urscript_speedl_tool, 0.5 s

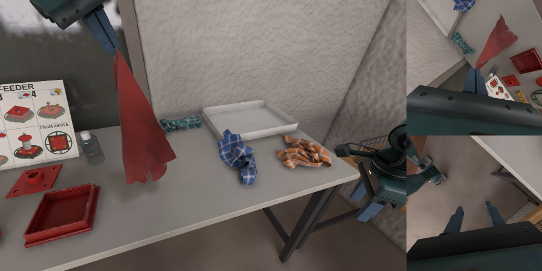R 382 386 261, 1 100 1, 42 -1 91, 51. L -169 46 359, 1 83 56, -59 45 -67, 2. Base. Head 0 34. Camera 1313, 0 56 83, 100 0 0

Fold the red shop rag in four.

speedl(in_tool([0.000, 0.000, 0.000, 0.00, 0.00, 0.00]), a=5) # right
rq_move(137) # right
speedl(in_tool([0.000, 0.000, 0.000, 0.00, 0.00, 0.00]), a=5) # left
rq_move(250) # left
set_base([-0.010, -0.013, -0.034])
set_head([0.00, 0.00])
